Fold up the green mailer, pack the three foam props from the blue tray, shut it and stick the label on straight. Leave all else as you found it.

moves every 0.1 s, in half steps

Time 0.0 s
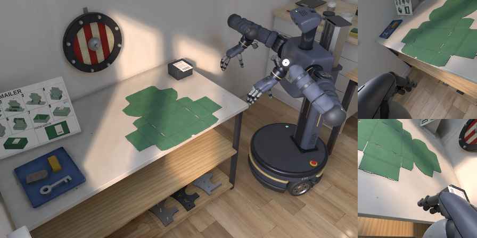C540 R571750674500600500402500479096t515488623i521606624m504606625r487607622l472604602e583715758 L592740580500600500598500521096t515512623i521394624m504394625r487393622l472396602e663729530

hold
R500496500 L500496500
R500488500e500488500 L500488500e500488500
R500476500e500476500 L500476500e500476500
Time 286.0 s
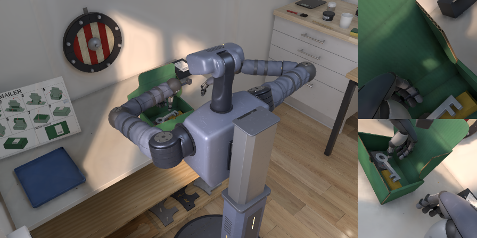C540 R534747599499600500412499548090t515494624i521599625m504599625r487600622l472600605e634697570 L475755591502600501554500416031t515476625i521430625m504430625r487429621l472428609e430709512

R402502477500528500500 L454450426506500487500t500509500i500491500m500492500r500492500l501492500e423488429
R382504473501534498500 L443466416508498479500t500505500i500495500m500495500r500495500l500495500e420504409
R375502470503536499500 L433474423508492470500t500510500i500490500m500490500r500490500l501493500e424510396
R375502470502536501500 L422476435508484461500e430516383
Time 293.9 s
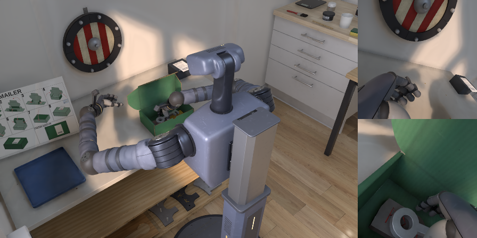C540 R471778591498600501446498584090t513494624i520595627m504602625r487600622l472600605e564729589 L414744590577540549554500416054t515488624i521419625m504418625r487418621l473416609e410729469

L506510516
L498504504502500501500
hold
hold
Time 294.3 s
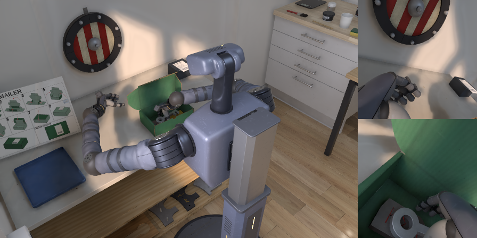C540 R471778591498600501446498584090t513494624i520595627m504602625r487600622l472600605e564729589 L415745591576540551554505416054t515488624i521419625m504418625r487418621l473416609e411731469

L529508523
L559514533500500500500
L564518500e495500482
L553520459e483494445
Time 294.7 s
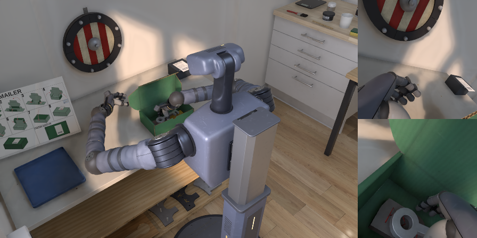C540 R471778591498600501446498584090t514494624i521595627m504602625r487600622l472600605e564729589 L425747594576540551553505416054t515488624i521419625m504418625r487418621l473416609e411731470

Rt501511502 L550520453500500500500
L552514472t500499500r500502500l500502500
L557498497i500502500m500502500
L558484513t499501501i500504500m500504500r500504500l500504500
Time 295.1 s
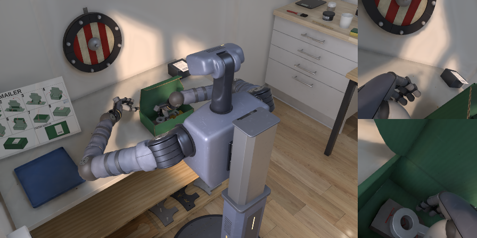C540 R471778591498600501446498584090t513494624i520595627m503602625r487600622l472600605e564729589 L436749586576541551554506416048t514482624i521419625m504419625r487419621l473418609e408729462

L543476521t501498500i500502500m500501500
L527476522t502489499i500506500m500503500r500505500l500504500
L519480525t504476495i500512499m500506499l500503500
L517482524t504473493i500515498m500508498r500504500l500504500e498484521
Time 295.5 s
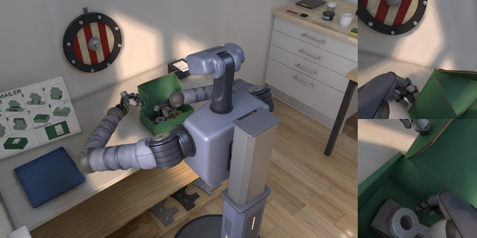C540 R471778591498600501446498584090t513494624i520595627m504602625r487600622l472600605e564729589 L444744590576541551553506416033t514473623i521426625m504423625r487424622l473422609e407723467

L511488519t504471489i500517496m500510498r500504500l500504500
L506494514t503483494i500512497m500506499
L505494513t502489496i500514496m500507499r500507500l500506500
L505492513t501493498i500514496m500506499r500507500l500507500
